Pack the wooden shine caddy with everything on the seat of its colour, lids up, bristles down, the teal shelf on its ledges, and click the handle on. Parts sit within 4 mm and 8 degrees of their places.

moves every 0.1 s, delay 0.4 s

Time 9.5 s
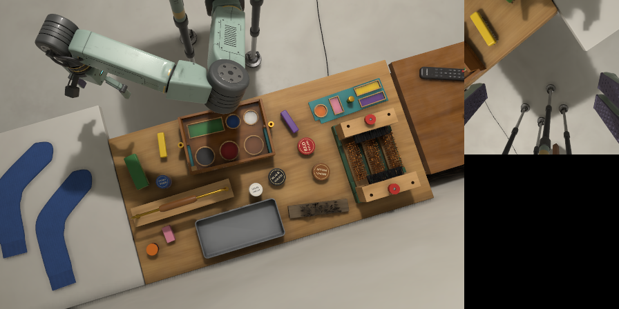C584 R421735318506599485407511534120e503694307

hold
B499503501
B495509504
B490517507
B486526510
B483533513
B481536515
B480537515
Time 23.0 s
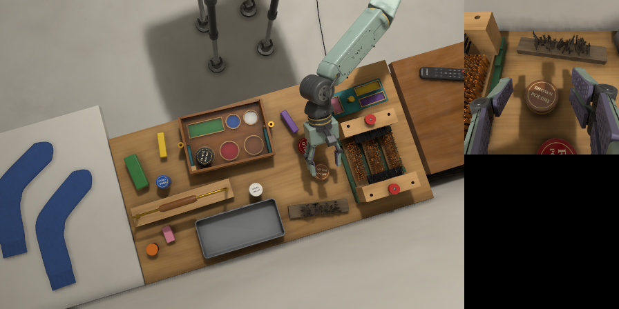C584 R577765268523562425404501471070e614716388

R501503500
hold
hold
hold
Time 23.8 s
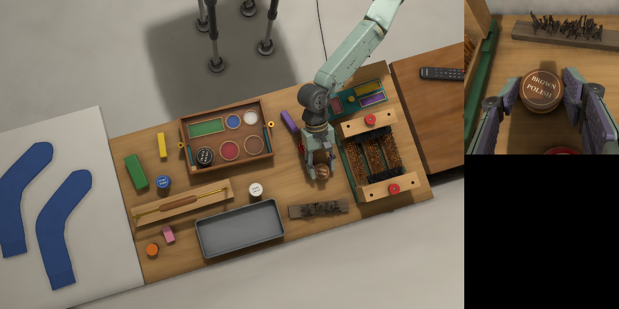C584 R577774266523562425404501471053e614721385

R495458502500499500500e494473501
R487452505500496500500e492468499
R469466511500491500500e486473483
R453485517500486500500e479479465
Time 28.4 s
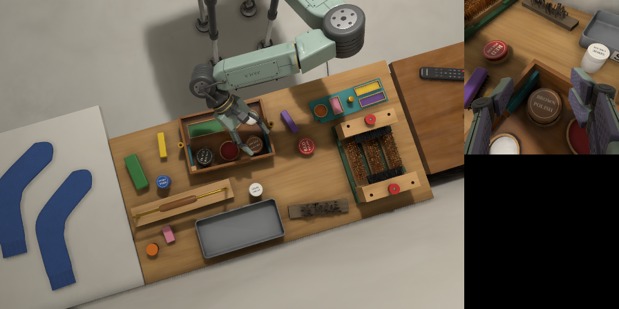C584 R528755287557562446431500428076e581698349

R544501503499512499500
R531501502500508500500
R518501501500505500500
R508500500
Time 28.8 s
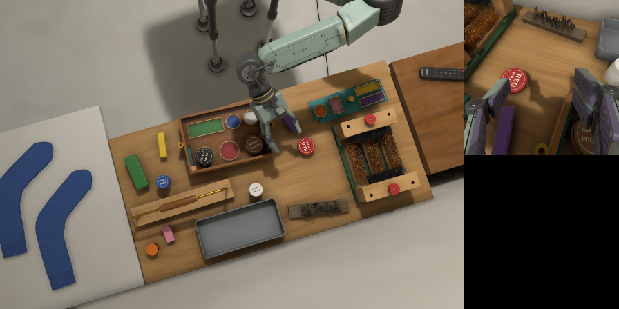C584 R552755288543562434416500445076e606704376

hold
hold
hold
hold
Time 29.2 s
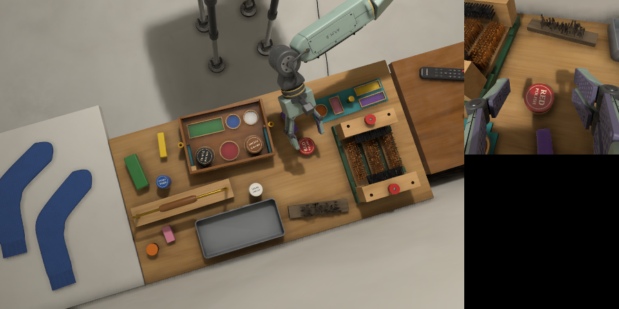C584 R563756289536562430411500455076e611707388

R502512499501500500494
R503526497
R504536495
R503537493
R503528494e502513494
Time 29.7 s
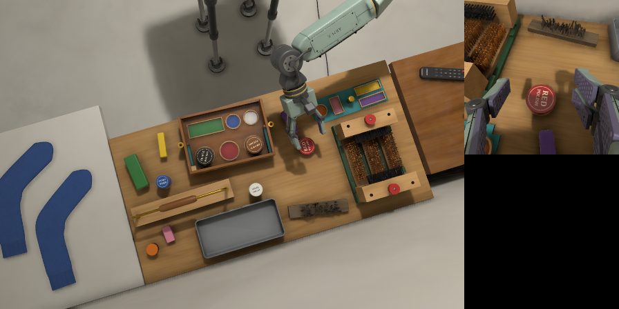C584 R564756289536561430411500455076e612708388

R502519496500500501477
R501509498
hold
R500501500
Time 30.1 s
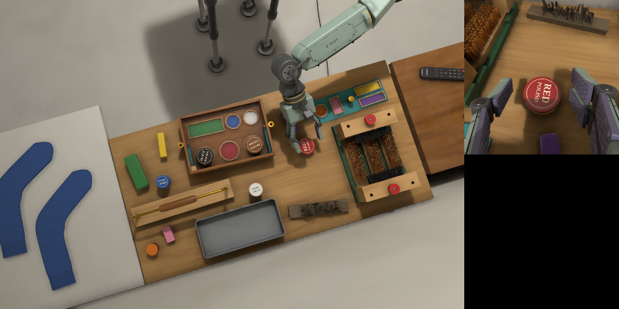C584 R565770287536562430411501455070e613716385

hold
hold
R500489501500500500492
R499475500
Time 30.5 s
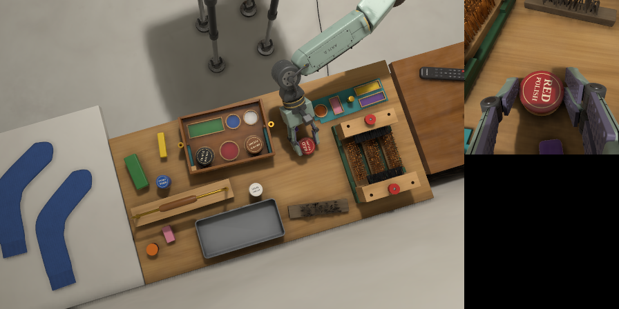C584 R566774286535562430411500455054e613717384

R494459500500501500500
R486452499500503500500e491472501
R466466498500506500500
R447485496500509499500
